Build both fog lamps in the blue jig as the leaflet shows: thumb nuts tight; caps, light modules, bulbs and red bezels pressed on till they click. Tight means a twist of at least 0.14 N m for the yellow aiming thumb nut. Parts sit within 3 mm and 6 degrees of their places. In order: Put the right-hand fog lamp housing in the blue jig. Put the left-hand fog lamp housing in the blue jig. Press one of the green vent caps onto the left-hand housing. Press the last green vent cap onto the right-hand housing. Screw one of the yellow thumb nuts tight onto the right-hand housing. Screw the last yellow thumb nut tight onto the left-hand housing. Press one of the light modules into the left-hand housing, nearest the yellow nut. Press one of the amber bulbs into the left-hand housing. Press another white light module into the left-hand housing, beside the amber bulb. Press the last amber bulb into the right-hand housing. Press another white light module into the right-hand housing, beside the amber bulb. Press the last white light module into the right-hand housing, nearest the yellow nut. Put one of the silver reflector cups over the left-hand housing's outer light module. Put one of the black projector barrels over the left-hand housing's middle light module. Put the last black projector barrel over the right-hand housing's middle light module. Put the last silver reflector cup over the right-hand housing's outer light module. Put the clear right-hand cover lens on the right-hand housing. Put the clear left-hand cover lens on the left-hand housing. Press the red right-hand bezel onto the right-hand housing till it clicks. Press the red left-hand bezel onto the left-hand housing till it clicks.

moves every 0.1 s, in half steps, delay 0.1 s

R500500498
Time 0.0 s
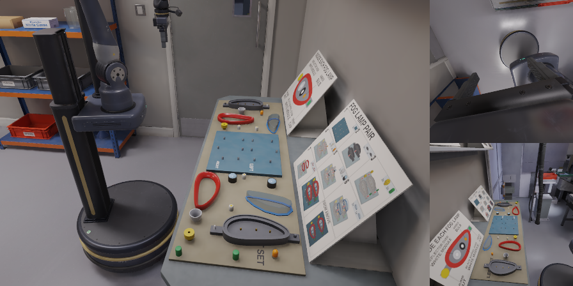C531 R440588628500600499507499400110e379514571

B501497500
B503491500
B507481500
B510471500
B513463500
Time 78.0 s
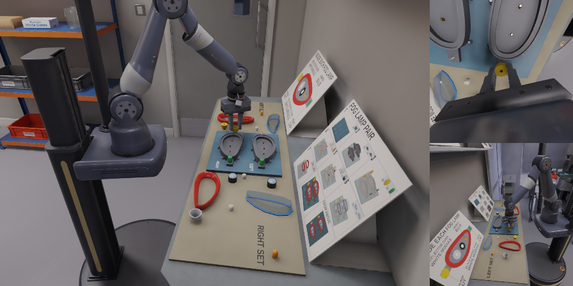C531 R522647516500600500403500476026e467525500

R498500498500606500500
R498500500502608500500
R498500498502600500500
R500498498500562500500
R498498500500522500500
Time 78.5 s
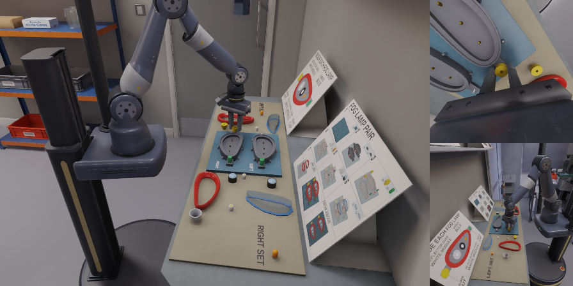C531 R522647516500600500422500563027e468525500

hold
R498498500500502500500
hold
hold
R498498498500530500500
R498498498500554500500
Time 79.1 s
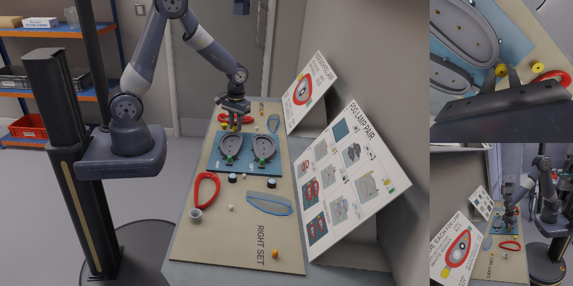C531 R522647516500600500426500568027e468525500

R498498498500540500500
R500498498500516500500
hold
hold
R500500498500500498511
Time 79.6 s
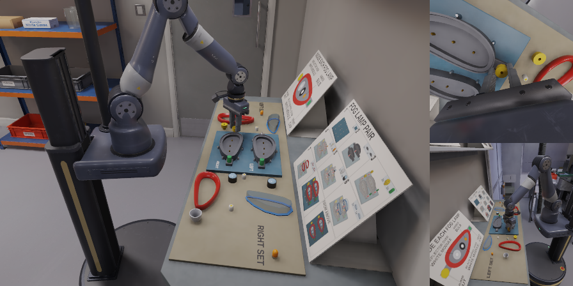C531 R521647516500600500445500583027e468525500

hold
hold
hold
R498498500
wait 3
R498480498
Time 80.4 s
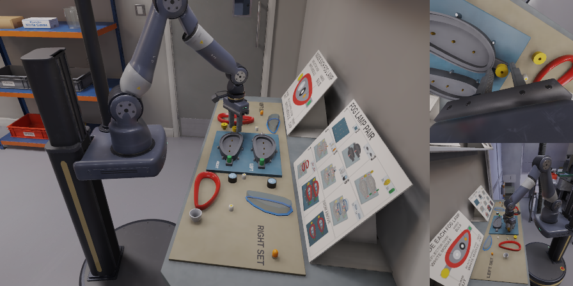C531 R522647516500600500445500583038e467525500

R498464500500498500500
R493468511500486500500
R488482521500468500500
R485492524500442500500
R483498524500418500504
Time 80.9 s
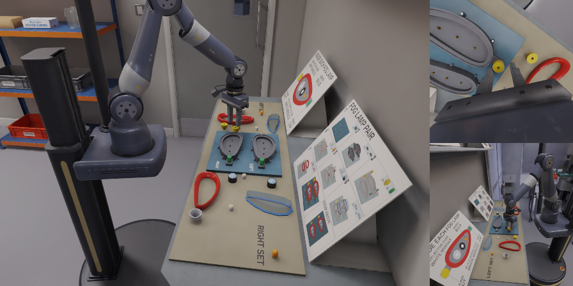C531 R520641519501600500435500576038e463523500

R485500524500410500500
R485498524500408500500
R485498522500406500500
R485500522500406500500
R487500523500408500500
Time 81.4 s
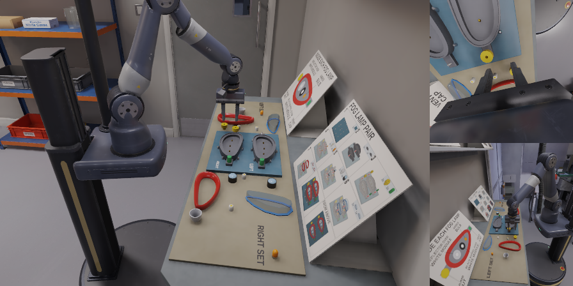C531 R516641526500600500400500503042e461522503

R485500522500408500500
R485502522500408500500
R485506522500410500500
R485516524500418500500
R487526523500432500500
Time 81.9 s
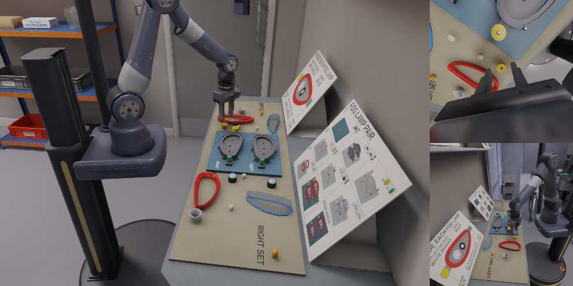C531 R513642532500600500434500425042e460523505

R490530515500460500500
R496526504500486500500
R498514500
hold
hold
